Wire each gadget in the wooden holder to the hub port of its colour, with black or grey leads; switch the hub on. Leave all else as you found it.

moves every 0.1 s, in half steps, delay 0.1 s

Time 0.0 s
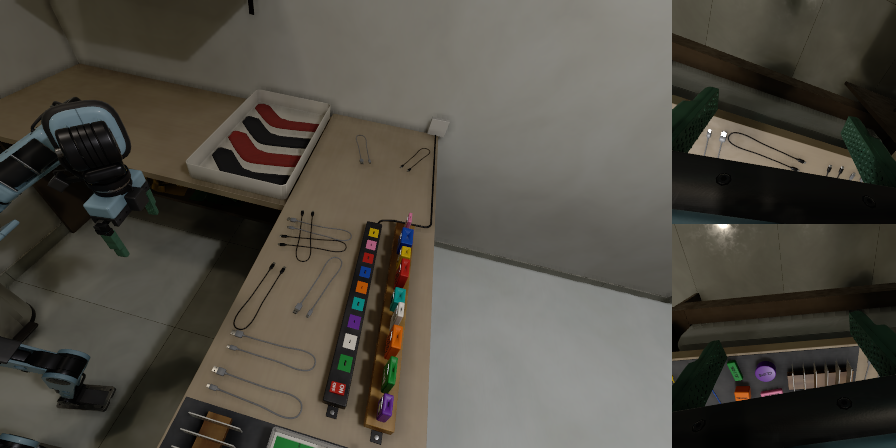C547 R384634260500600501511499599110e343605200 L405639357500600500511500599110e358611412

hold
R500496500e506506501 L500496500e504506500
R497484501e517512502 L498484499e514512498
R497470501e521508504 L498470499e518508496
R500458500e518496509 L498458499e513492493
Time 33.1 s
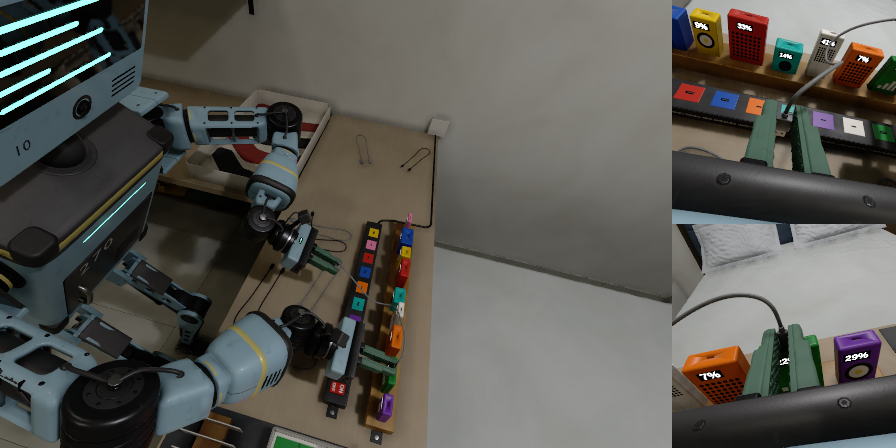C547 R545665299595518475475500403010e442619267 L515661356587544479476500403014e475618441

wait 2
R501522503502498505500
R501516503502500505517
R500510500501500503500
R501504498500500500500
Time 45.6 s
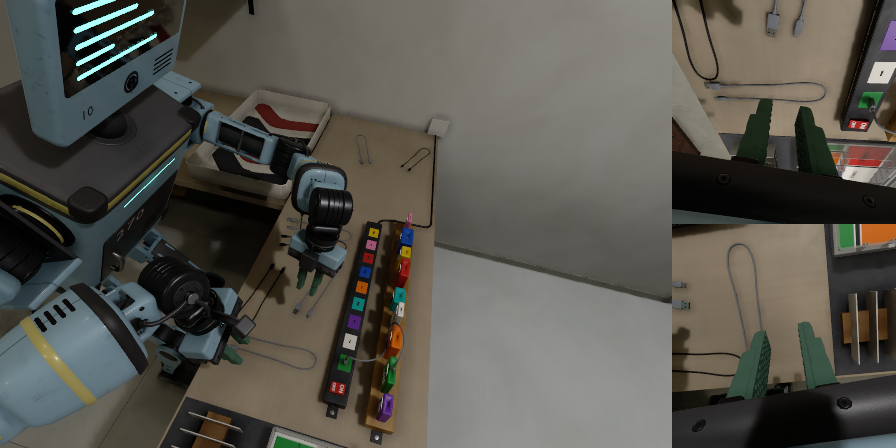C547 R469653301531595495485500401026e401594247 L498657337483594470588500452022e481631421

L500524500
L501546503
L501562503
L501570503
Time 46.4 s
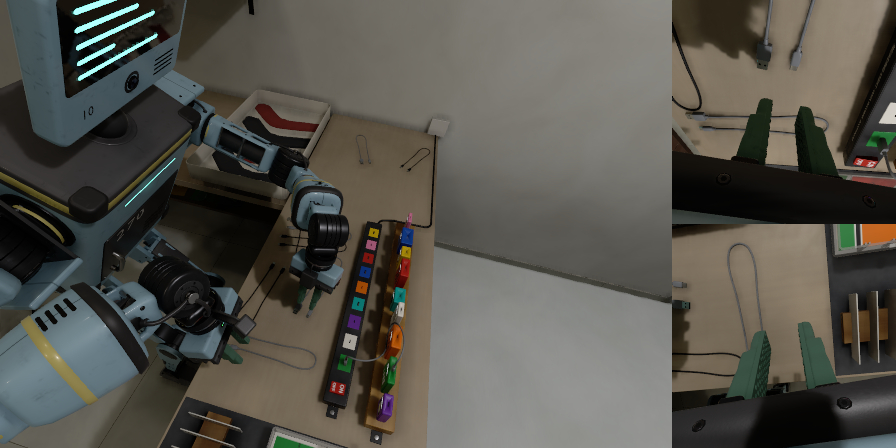C547 R469653301531595495485500401026e401594247 L498677338484594470588500453022e479642424

hold
hold
hold
L504512506
L508526511
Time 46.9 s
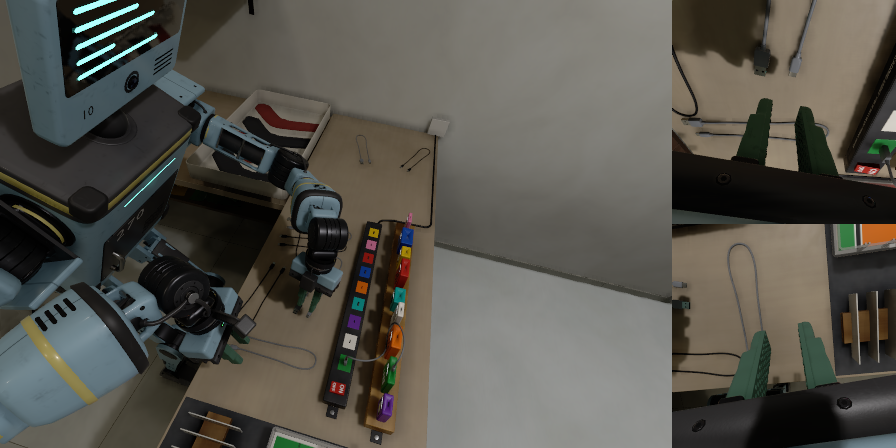C547 R469653301531595495485500401026e401594247 L498678338484594470588500453022e478643424

L514540516500498500500
L515548519500496500500
L509544513
L504534504
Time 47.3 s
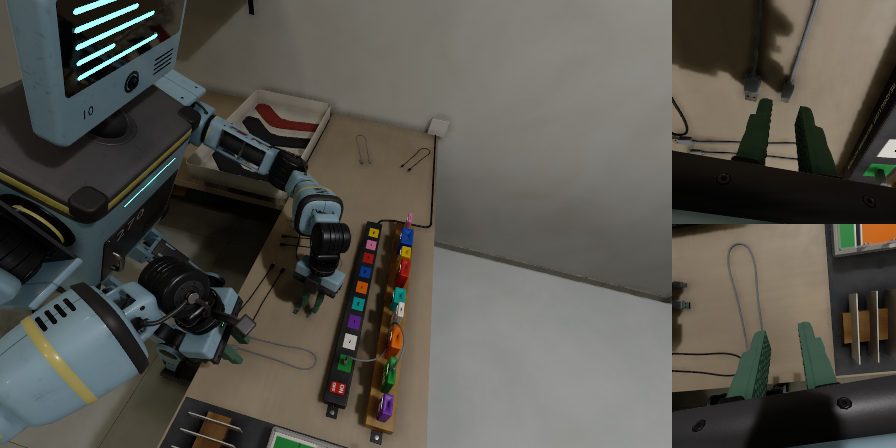C547 R469653301531595495485500401026e401594247 L501688342484594470589500454022e477647427

L502524501
L500514500
L500506500
hold
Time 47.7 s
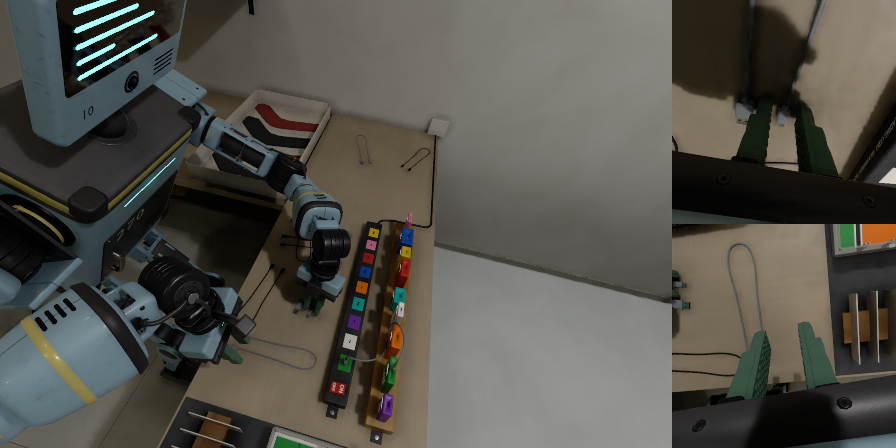C547 R469653301531595495485500401026e401594247 L501692342484594470589500454022e477649427

hold
hold
L499500502500498500478
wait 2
L500500500
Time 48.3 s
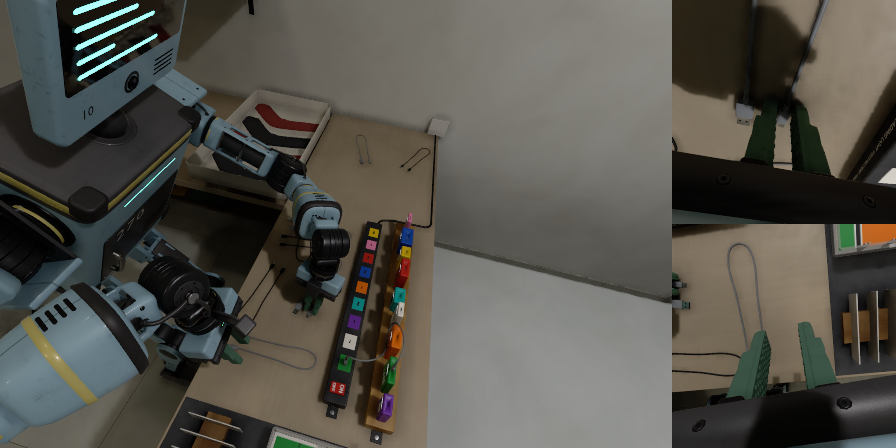C547 R469653301531595495485500401026e401594247 L501692342485594470589500455010e477649428

hold
L500492500
L500482500500502500500
L502464505503508499500e510474498
L502448510507516495500e514460494
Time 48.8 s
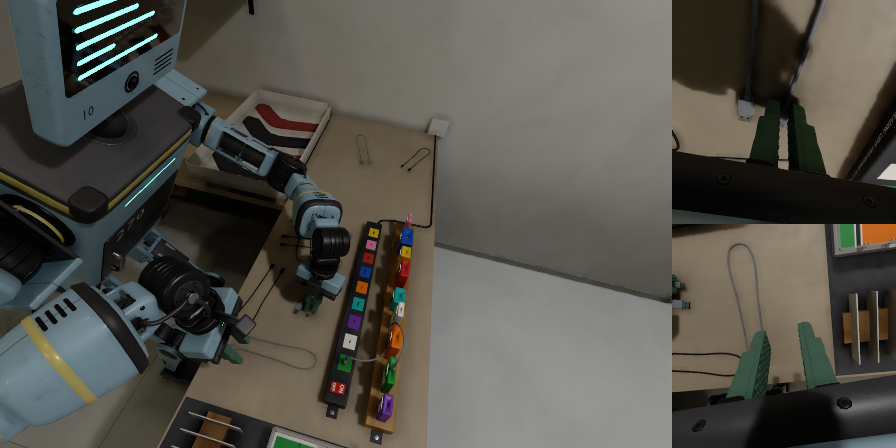C547 R469653301531595495485500401026e401594247 L501689342484594470589500454009e478646428

L505432521514532489500e516446486
L505422530521548484500e516434481
L510414534524556479500
L510412534523558476500
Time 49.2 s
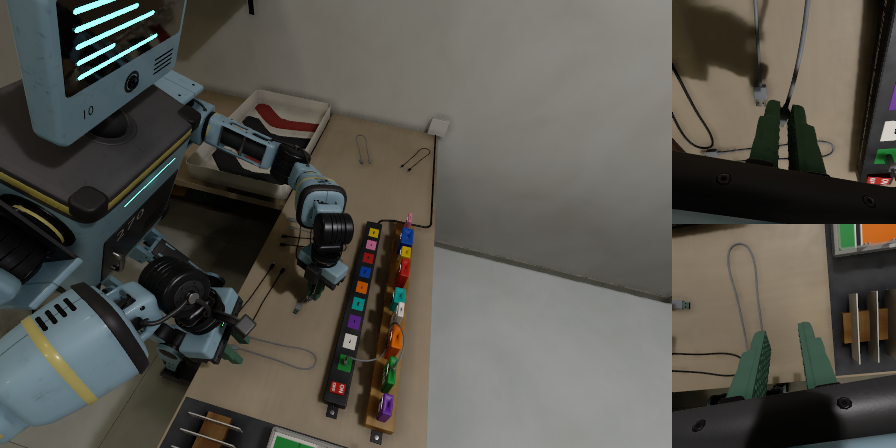C547 R469653301531595495485500401026e401594247 L502674347488598486572499431009e481633425

L512410535521558472500e513410504
R499500502500500500511 L512414533517558471500e512396520
R501504507499500497500 L511416528513560471500e507406526
R504508515499498493500 L505422521509558469500e502416532
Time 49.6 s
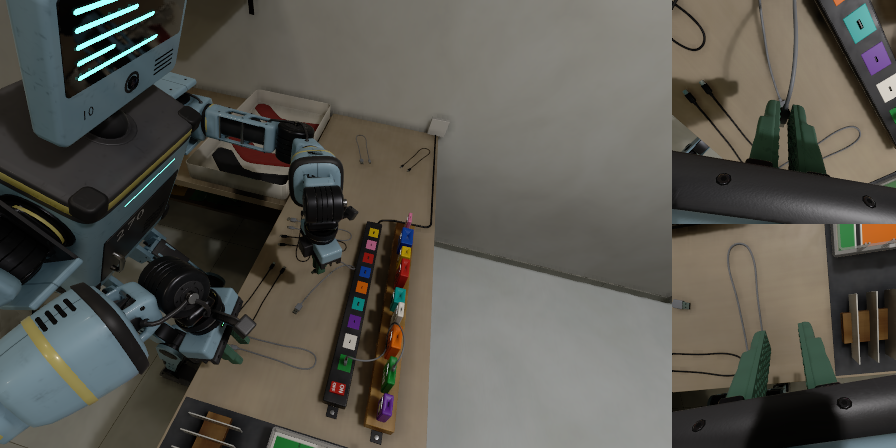C547 R469653301531595495485500401036e401594247 L504654355508600502535499406009e484613428

R508514524501496489500 L498428513505560467500e499428538
R509518531501494485500 L493436505501558467500
R511520537500494482500 L489438499496558467500
R512522539500496482500 L487438498494558468500
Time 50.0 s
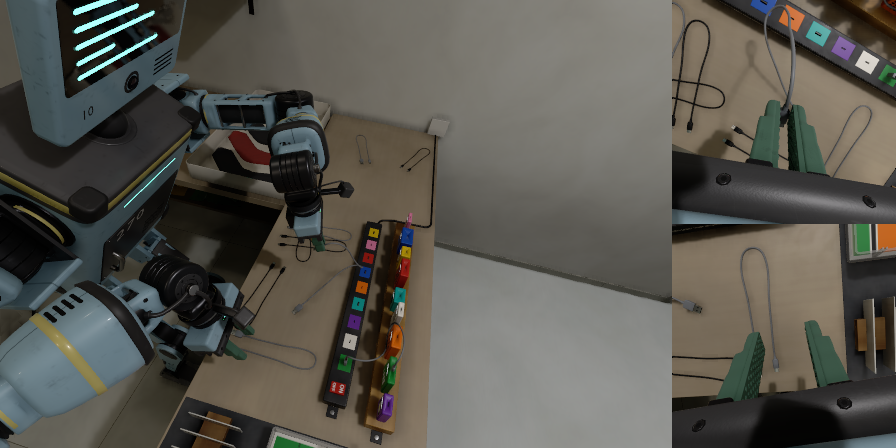C547 R471657307540591496488501401037e404596248 L503639357534594496489499401009e483601436

R512520539500496482500 L486436497489560468500
R510520538500494482500 L483436494486560470500
R510520538498494481500 L481436493482556473500
R511522541498494481500 L481436493481554475500
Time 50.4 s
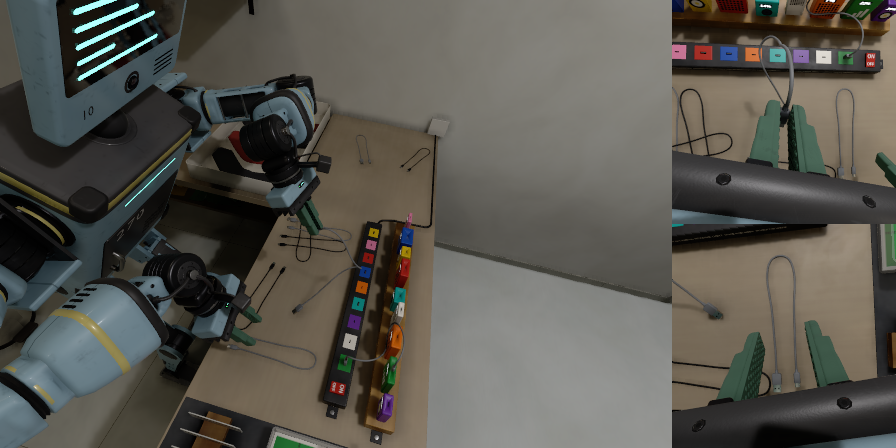C547 R473661315552585498492502400037e411598250 L500625356548582469447499415009e483598448

R512524547499494479500e542516519 L487442496485542481500
R513526549500492478500e545524522 L493448496490528488500
R512526548500492478500e546530525 L496458496494514495500e499500506
R512524544500494478500e545530527 L499466497e498492499
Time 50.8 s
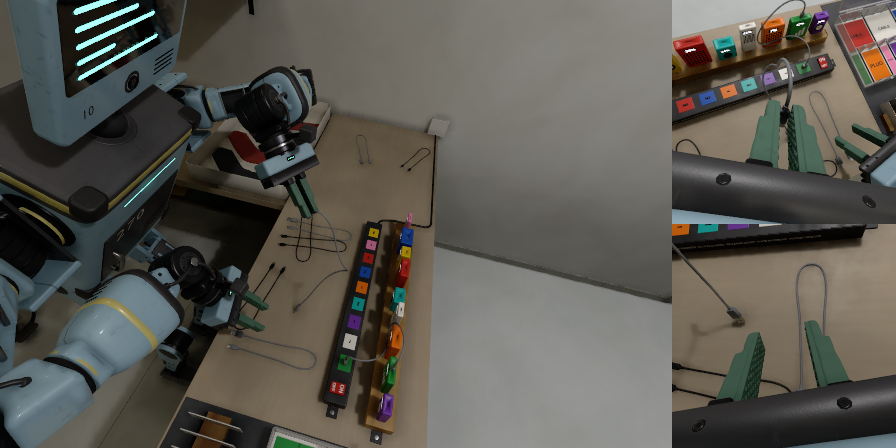C547 R476666326565576500498502400037e421603255 L497612355547572449426501433009e482598455

R511520541501494480500e538532526 L500476500e497488496
R510516538500494482500 L500476500
R508516533499496484500 L500482500
R509516531501496485500 L500480500
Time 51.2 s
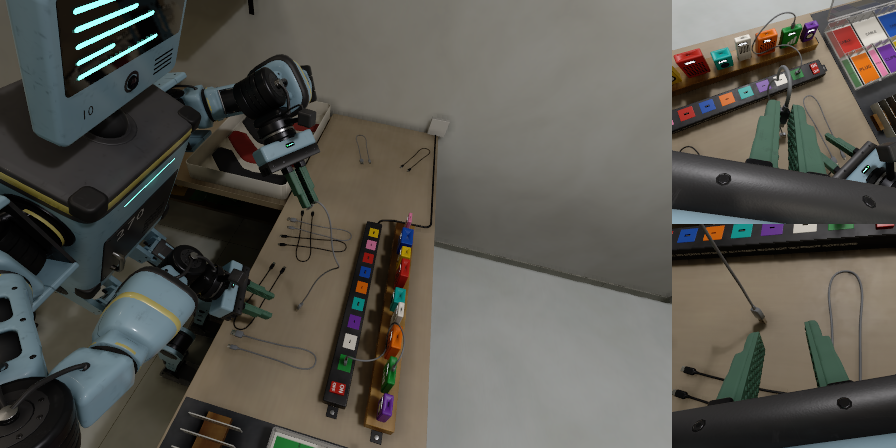C547 R478671334576565503502502400037e429610261 L497607355546572448425500434009e482595454

R508516533501494485500 L500480500
R508516533499494484500 L500480500
R507516530498496486500 L500484500
R507514530500496487500 L500492500
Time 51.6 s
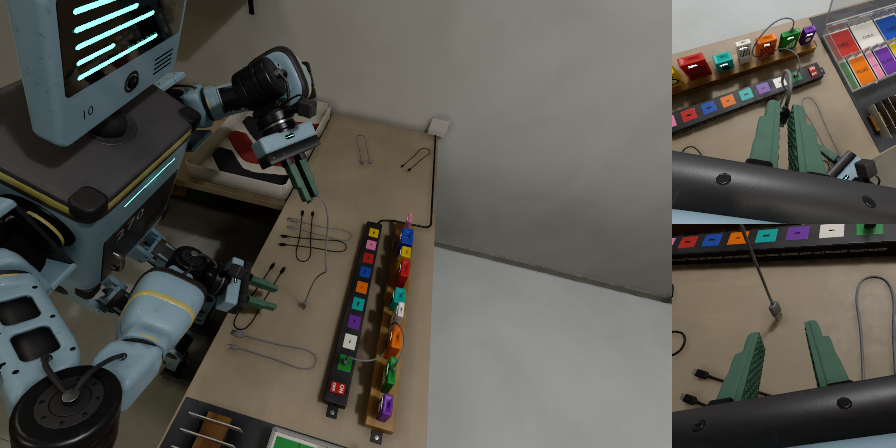C547 R480674342582556506506502400037e434617267 L497602355547572448425500434009e481593453

R505514530500496487500 L500504500
R505512525499496488500 L500516500
R506512523499496488500 L500526500
R505510521501496489500 L500528500
